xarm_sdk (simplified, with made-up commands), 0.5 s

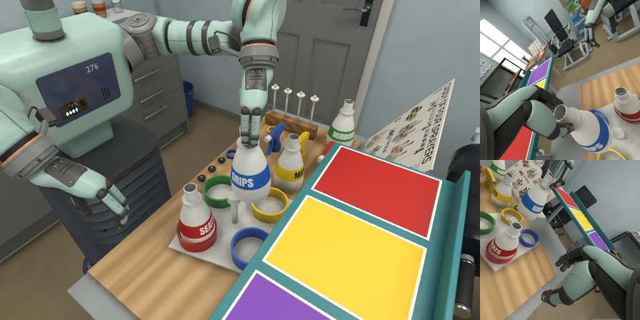R 453 -201 254, 0 0 -100, 94 34 0, 48, tips 13 9 105, 20 70 105, 5 70 106. L 565 42 306, -2 1 -100, -56 83 2, 19, tips 13 -23 104, 20 -57 105, 6 -53 104. Base. Camera 792 -307 607, -44 61 -66, 82 57 -2
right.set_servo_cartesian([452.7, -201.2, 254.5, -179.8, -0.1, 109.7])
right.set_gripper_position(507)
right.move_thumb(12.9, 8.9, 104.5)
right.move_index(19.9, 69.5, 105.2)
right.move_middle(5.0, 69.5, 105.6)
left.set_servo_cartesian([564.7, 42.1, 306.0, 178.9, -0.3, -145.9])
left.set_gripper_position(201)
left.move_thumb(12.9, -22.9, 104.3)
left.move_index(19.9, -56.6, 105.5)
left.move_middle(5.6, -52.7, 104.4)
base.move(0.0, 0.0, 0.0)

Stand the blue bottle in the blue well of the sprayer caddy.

right.set_servo_cartesian([452.7, -201.7, 254.4, -179.8, -0.1, 109.7])
right.set_gripper_position(506)
right.move_thumb(13.1, 8.7, 104.5)
right.move_index(19.9, 70.0, 105.2)
right.move_middle(4.9, 69.7, 105.6)
left.set_servo_cartesian([605.5, -10.5, 233.4, 179.8, 0.2, -144.9])
left.set_gripper_position(46)
left.move_thumb(13.9, -32.9, 101.3)
left.move_index(19.0, -50.9, 104.2)
left.move_middle(5.5, -49.1, 102.9)
base.move(0.0, 0.1, 0.0)
